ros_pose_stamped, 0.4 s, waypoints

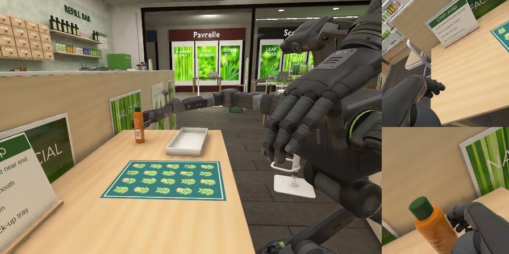R 716 -439 89, 61 63 -47, 72 -70 0, 66, tips 15 6 125, 21 87 126, 4 88 125, -12 88 122, -28 89 109. L 428 339 239, 0 0 -100, -100 0 0, 96, tips 15 12 123, 21 -106 124, 4 -106 125, -13 -107 122, -28 -104 102. Base. Camera 649 594 350, -18 -95 -26, -98 19 -1
right_pose: {position: {x: 0.7158, y: -0.4392, z: 0.0889}, orientation: {x: -0.789, y: -0.334, z: -0.474, w: 0.201}}
right_gripper: {position: 0.0659}
right_thumb: {thumb_x: 0.0151, thumb_y: 0.0065, thumb_z: 0.1246}
right_index: {index_x: 0.0210, index_y: 0.0871, index_z: 0.1256}
right_middle: {middle_x: 0.0042, middle_y: 0.0876, middle_z: 0.1253}
right_ring: {ring_x: -0.0123, ring_y: 0.0876, ring_z: 0.1216}
right_little: {little_x: -0.0275, little_y: 0.0890, little_z: 0.1093}
left_pose: {position: {x: 0.4285, y: 0.3387, z: 0.2391}, orientation: {x: 0.708, y: -0.707, z: -0.001, w: 0.001}}
left_gripper: {position: 0.0960}
left_thumb: {thumb_x: 0.0150, thumb_y: 0.0120, thumb_z: 0.1231}
left_index: {index_x: 0.0211, index_y: -0.1057, index_z: 0.1242}
left_middle: {middle_x: 0.0040, middle_y: -0.1062, middle_z: 0.1253}
left_ring: {ring_x: -0.0125, ring_y: -0.1069, ring_z: 0.1215}
left_little: {little_x: -0.0281, little_y: -0.1044, little_z: 0.1022}
base: {forward: 0.0000, left: 0.0000, turn_left: 0.000}

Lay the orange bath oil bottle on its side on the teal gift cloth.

right_pose: {position: {x: 0.7158, y: -0.4394, z: 0.0889}, orientation: {x: -0.790, y: -0.334, z: -0.474, w: 0.201}}
right_gripper: {position: 0.0456}
right_thumb: {thumb_x: 0.0151, thumb_y: 0.0172, thumb_z: 0.1246}
right_index: {index_x: 0.0210, index_y: 0.0757, index_z: 0.1256}
right_middle: {middle_x: 0.0041, middle_y: 0.0756, middle_z: 0.1254}
right_ring: {ring_x: -0.0123, ring_y: 0.0757, ring_z: 0.1217}
right_little: {little_x: -0.0276, little_y: 0.0783, little_z: 0.1093}
left_pose: {position: {x: 0.4287, y: 0.3384, z: 0.2391}, orientation: {x: 0.708, y: -0.707, z: 0.000, w: 0.001}}
base: {forward: -0.0002, left: -0.0006, turn_left: 0.000}
